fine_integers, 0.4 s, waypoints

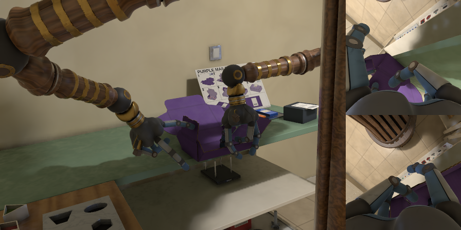R 437 -50 877, -20 0 -98, 98 5 -20, 87, tips 0 34 122, 27 0 179, -1 141 160, -27 0 179. L 538 213 894, 5 -55 -83, -8 83 -55, 85, tips 0 -34 122, 116 0 175, 2 -139 161, -116 0 175. Base. Camera -370 563 1299, 89 -38 -25, -41 -91 -9
43665,-4959,87696,-20547,-21684,2180,8659,0,3441,12215,2735,2,17896,-70,14060,16009,-2736,3,17896,53763,21263,89364,-1485,29820,-9015,8478,0,-3428,12155,11571,0,17538,181,-13866,16128,-11571,3,17539,0,0,0

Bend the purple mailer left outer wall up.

43533,-5075,87670,-20340,-21328,2800,7158,0,3444,12206,2707,1,17855,209,13352,16514,-2707,3,17855,55998,21494,89638,-563,28824,-13315,8773,0,-3400,12170,13973,0,16068,518,-14192,15911,-14011,2,16063,3,-12,-5
